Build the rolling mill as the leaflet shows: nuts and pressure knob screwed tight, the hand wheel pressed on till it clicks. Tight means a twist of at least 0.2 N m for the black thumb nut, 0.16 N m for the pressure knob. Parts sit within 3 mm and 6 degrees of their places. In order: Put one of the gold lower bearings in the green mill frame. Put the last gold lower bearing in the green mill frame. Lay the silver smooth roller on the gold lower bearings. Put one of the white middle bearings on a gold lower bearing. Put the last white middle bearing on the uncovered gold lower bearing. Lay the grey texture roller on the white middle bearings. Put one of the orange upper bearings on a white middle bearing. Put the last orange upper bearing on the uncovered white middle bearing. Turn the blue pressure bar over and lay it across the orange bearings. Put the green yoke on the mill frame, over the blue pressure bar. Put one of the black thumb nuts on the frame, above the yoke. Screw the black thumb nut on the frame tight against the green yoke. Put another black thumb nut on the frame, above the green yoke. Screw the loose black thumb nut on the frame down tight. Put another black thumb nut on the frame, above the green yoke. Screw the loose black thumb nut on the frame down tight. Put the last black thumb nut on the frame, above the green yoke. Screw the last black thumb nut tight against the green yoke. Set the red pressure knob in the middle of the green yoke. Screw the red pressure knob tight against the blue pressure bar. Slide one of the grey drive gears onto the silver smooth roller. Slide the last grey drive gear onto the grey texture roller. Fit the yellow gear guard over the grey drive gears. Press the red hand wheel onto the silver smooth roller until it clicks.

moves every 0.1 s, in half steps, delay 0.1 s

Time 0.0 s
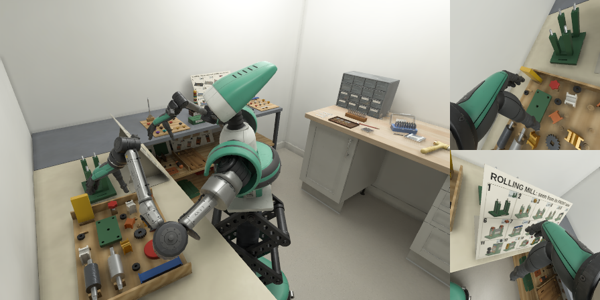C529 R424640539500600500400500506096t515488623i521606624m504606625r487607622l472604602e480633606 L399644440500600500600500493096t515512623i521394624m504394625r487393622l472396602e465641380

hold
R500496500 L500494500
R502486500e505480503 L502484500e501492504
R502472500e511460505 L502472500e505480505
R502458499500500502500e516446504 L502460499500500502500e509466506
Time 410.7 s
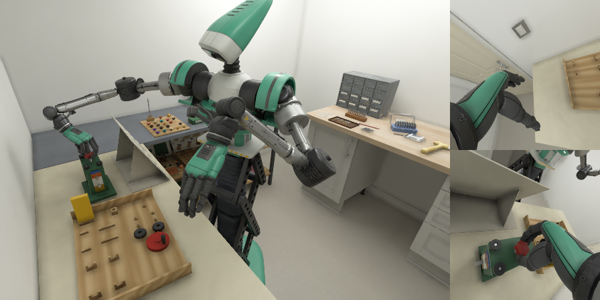C529 R350643500501600501600499491030t515524624i524570625m506569625r490540565l479539559e388581548 L487598377500600500556500583096t515512623i521394624m504394625r487393622l472396602e568599413

Rt502526492i498485496m500486495r500500497
Rt503526492i498484496m500486495r500500497l501501497
R500498500499514502500r500500497
R499500502499540502500t503528491m500485494r500500497l500500498
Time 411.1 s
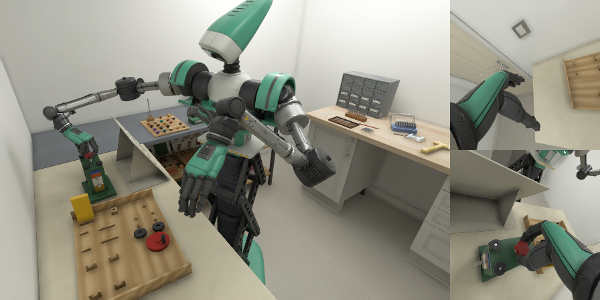C529 R350643500501600501599499490029t515524624i524569625m506568625r490540561l479539555e388581548 L487598377500600500556500583096t515512623i521394624m504394625r487393622l472396602e568599413

R499500502500562500500t503530490i498483495m500485494r500501497l500500498
R499500502500570500500t504533487i497481494m499483493l500500498
R499500502500570500500t505536486i497481494m499482492r500501498l500501498
R499500502500570500500
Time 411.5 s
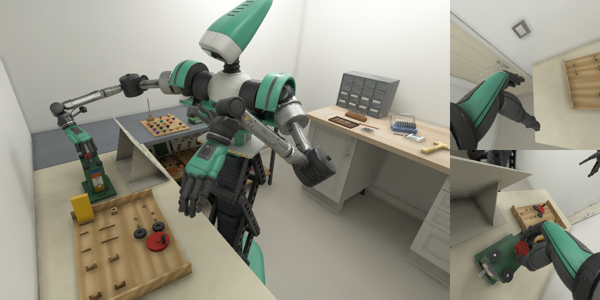C529 R350643501501600501586500449029t515525624i524569625m506568625r490541558l479540553e390579558 L487598377500600500556500583096t515512623i521394624m504394625r487393622l472396602e568599413

R500500500500560500500t505535486i497480494r499501499l500501499
R500500500499534502500l500501499
hold
Ri497481494r500501499l500501499
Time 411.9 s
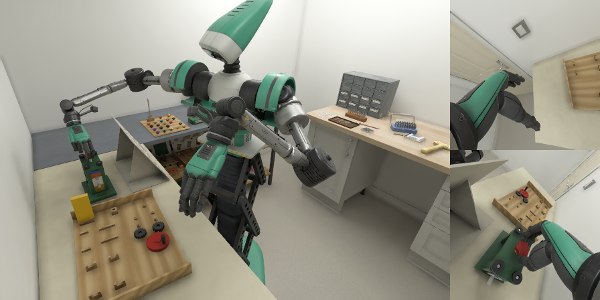C529 R351643501501600501565500424029t512524624i524568625m506568625r490542557l478541551e393575568 L487598377500600500556500583096t515512623i521394624m504394625r487393622l472396602e568599413

hold
R500500500500514500500
R500500500500540500500t509536486r500501500
R500500500500562500500
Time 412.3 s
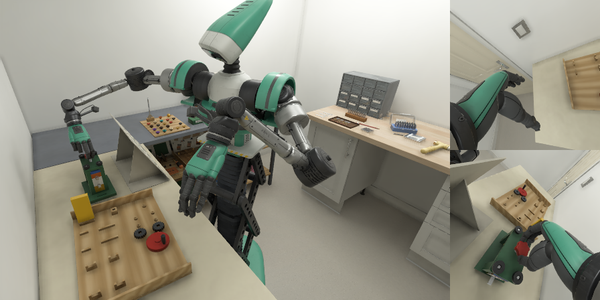C529 R351643501501600501560500420029t512524624i525568625m506568625r490542556l478542551e393575569 L487598377500600500556500583096t515512623i521394624m504394625r487393622l472396602e568599413

R500500500499570502500
R500500500499572502500
R498500499499572502500t512536485
R498500499499558502500t515536485
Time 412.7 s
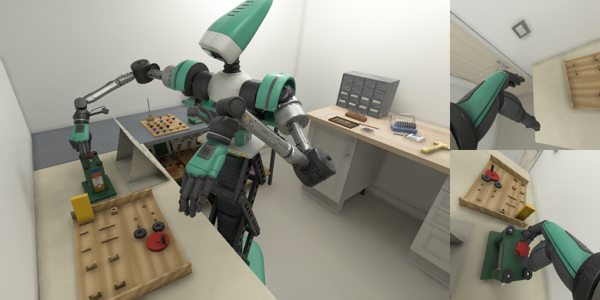C529 R351643501501600501514501401028t507525623i525567625m507568625r490543556l478542551e398567579 L487598377500600500556500583096t515512623i521394624m504394625r487393622l472396602e568599413

R498498499497532501500t519536485m498480492e514488518
R498498499500512500500
R500498500500504500500t522536485m499481492
R500498500
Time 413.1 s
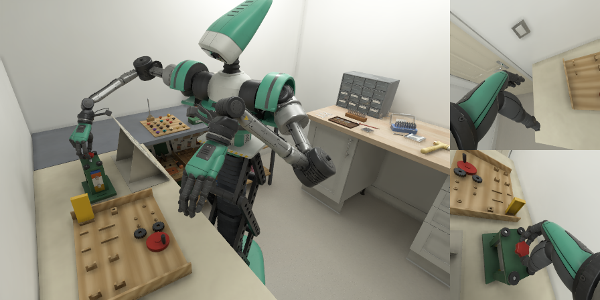C529 R351644500501600500495500400026t505526623i526566625m505567625r490543556l478542551e401564582 L487598377500600500556500583096t515512623i521394624m504394625r487393622l472396602e568599412

Rt524536485i495482494
Rt515521494i497490497m500490496
R500498500502506501500t501502500i500499500m500499500
Rt500499500i500501500m500501500
R502498501500502500500t500499500i500501500m500502500
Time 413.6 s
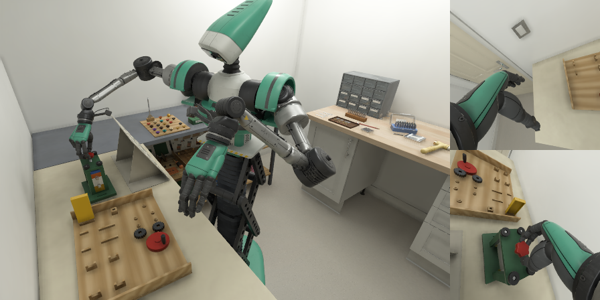C529 R351643500501600500495500400027t505525623i526567625m506567625r490543556l478542551e401564582 L487598377500600500556500583096t515512623i521394624m504394625r487393622l472396602e568599412

Rt501499500i500502500m500502500
Rt501498500i500502500m500502500
Rt505492500i499508500m500507500r500499502l500499501
Rt508490501i498509500m500509500r500500504l501498505
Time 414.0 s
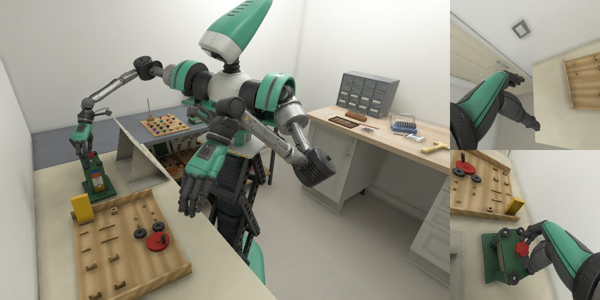C529 R351643500501600500494500400032t504523623i526569625m506570625r490543556l478542551e401564583 L487598377500600500556500583096t515512623i521394624m504394625r487393622l472396602e568599413

R500500500t508494501i498506500m501506500r500499503l500499504
Rt505499501r500498506l501498504
Rt503507501i499495500m501495500r500498507l501499505
Rm500495500
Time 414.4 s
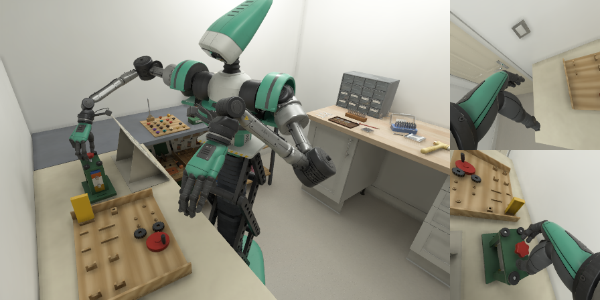C529 R351643500501600500494500400048t513515624i524577625m506578625r490541561l478540555e401564583 L487598377500600500556500583096t515512623i521394624m504394625r487393622l472396602e568599413

Rt501506500i500495500m500495500
Rt501505500i500495500m500495500l500500501
Rt501505500i500495500m500495500
Rt501500500i500495500m500495500
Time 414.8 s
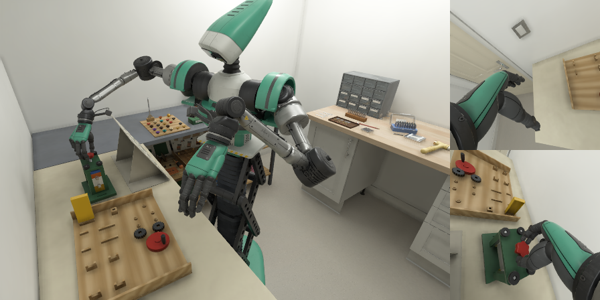C529 R351643501501600500494500400035t515521625i524571625m506571625r490540566l479539559e401564583 L487598377500600500556500583096t515512623i521394624m504394625r487393622l472396602e568599413

Rt500502500i500499500m500499500
Rt501515496i499493498m500494498r500500498l500500499
Rt503530490i498487496m499488495r500500497l501500497
Rt505540484i497481494m499483493r500500497
Rm499483493r500500497l501501497
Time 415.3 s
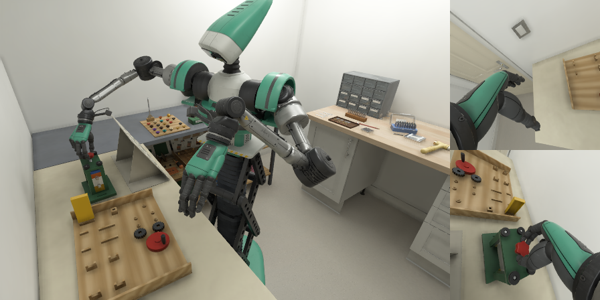C529 R351643501501600500494500400030t515524624i524568625m506568625r490540564l479539558e401564583 L487598377500600500556500583096t515512623i521394624m504394625r487393622l472396602e568599413

Ri497480494m500482493r500500497l501500497
R501498498500506500500r500500497l500500498
R500500500500520500500r500500497l500500498
R500500500502530501500
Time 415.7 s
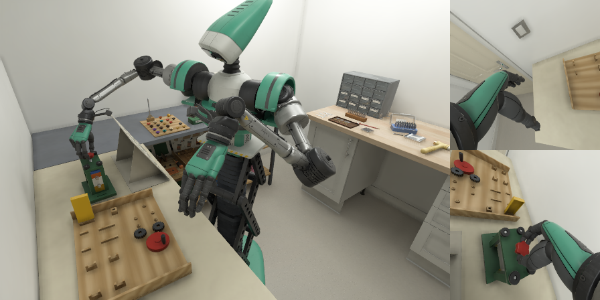C529 R351643501501600500491500400029t514524624i524568625m507568625r490540561l479539555e401564583 L487598377500600500556500583096t515512623i521394624m504394625r487393622l472396602e568599413

R500500500502534501500r500501497l500501498
R498500499500536500500
R497500501500536500500
R497500501502536501500t513538485i497482494m498481492r500501498l500501499
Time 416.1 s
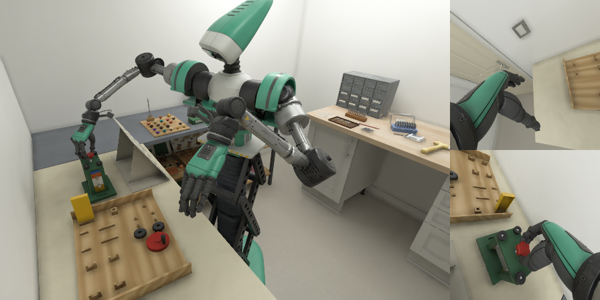C529 R352644500502600500467501406028t507525624i524567625m508569625r490541558l479540552e403561584 L487598377500600500555500583096t515512623i521394624m504394625r487393622l472396602e568599412

R495500502501536503500t516538485i497483494
R495498502501536503500t519538484r499501499l500501499
R496498503500538500500e505494504
R495498502500532500500t523538484m497480491r499501499
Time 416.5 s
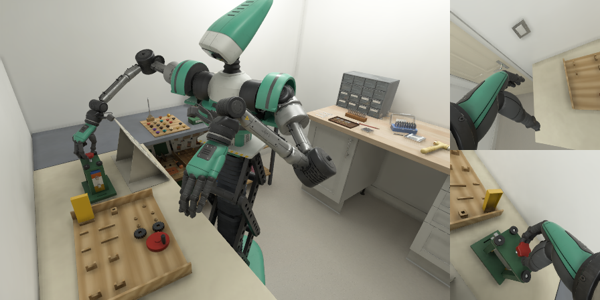C529 R352644500501600500446501416027t502526623i525565625m509569625r490542556l478541551e404557584 L487598377500600500555500583096t515512623i521394624m504394625r487393622l472396602e568599412

R494498504t526538485m497479491
R496498503502508501500t527538484m497479491
hold
hold
